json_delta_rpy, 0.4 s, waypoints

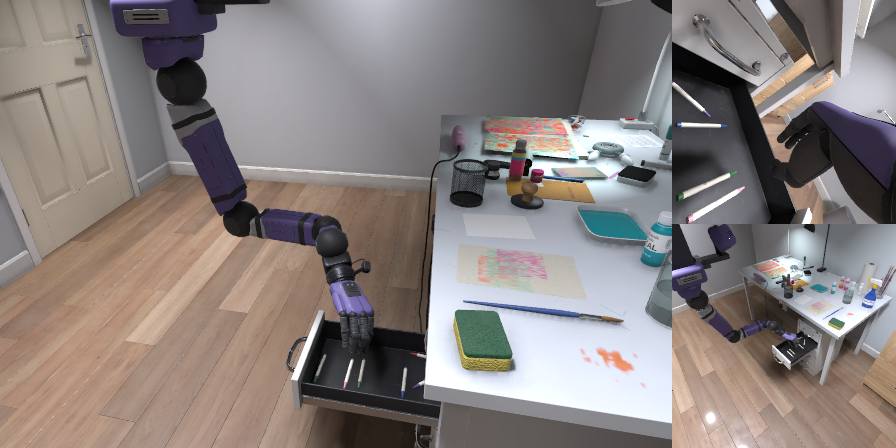R 484 -283 122, 3 -39 -92, 63 -71 33, 25, tips 15 27 122, 21 68 123, 4 68 123, -13 68 119, -28 70 108. Base. Camera 610 -987 803, -20 86 -47, 98 22 -2

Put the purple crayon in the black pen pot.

{"arm": {"position": {"x": 56.3, "y": -6.1, "z": 0.9}, "rotation": {"roll": 6.6, "pitch": 5.7, "yaw": -1.6}, "thumb": {"thumb_x": 0.0, "thumb_y": 0.1, "thumb_z": 0.0}, "index": {"index_x": 0.0, "index_y": 0.1, "index_z": 0.0}, "middle": {"middle_x": -0.2, "middle_y": 0.2, "middle_z": 0.0}, "ring": {"ring_x": 0.1, "ring_y": -0.2, "ring_z": -0.1}, "little": {"little_x": 0.1, "little_y": 0.1, "little_z": 0.0}}, "base": {"forward": 0.0, "left": 0.2, "turn_left": 0.0}}
